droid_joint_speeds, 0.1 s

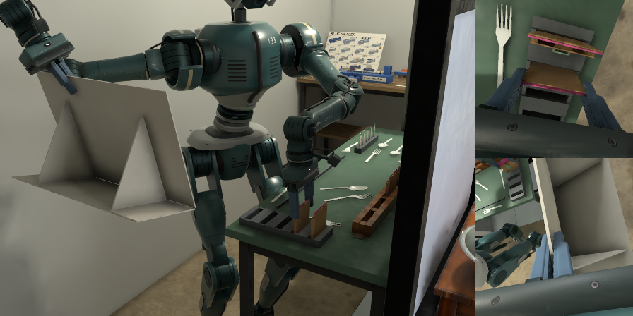R joints 118 107 -76 87 -64 115 -29, 259 -557 392, 37 46 -81, 48 -84 -26, 3. L joints 71 -5 -83 59 65 -88 94, 507 -71 76, 7 4 -100, 50 -87 0, 72. Torso joints 406. Base. Camera 1429 -716 623, -84 42 -34, 45 89 -1

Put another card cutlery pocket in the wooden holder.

[0.00, 0.01, 0.00, 0.01, 0.00, 0.00, 0.00, 1.00, 0.16, 0.05, 0.13, 0.19, 0.08, -0.24, 0.06, 0.39, 0.001, 0.000, 0.000, 0.00]
